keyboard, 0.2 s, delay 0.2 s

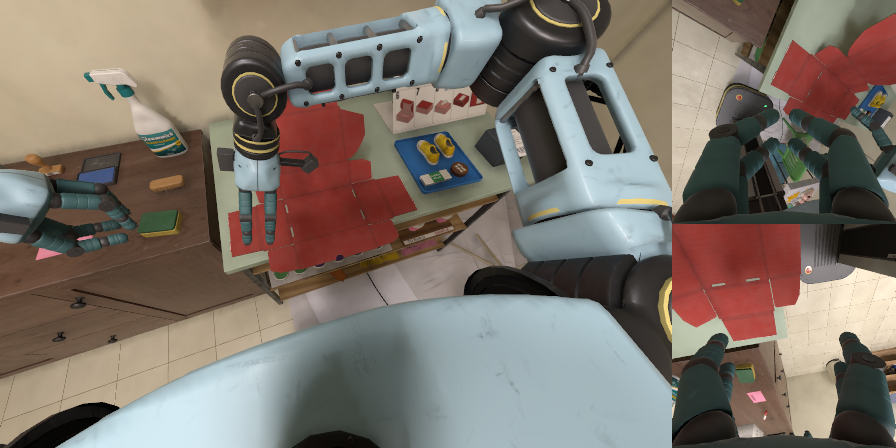R -133 357 230, -22 97 -13, 18 -9 -98, 112, tips 18 -66 131, 19 66 132, -19 67 131, -19 -66 131. L -333 319 171, 40 88 24, 59 -45 67, 9, tips 19 13 131, 19 -12 131, -19 -13 131, -19 13 131. Base. Head -17 61. Camera 572, 3 87 49, 100 -3 0

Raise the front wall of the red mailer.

R> d29 f24 w31 e17 l3 L> d52 f26 w12 k6 q11 j3 z41
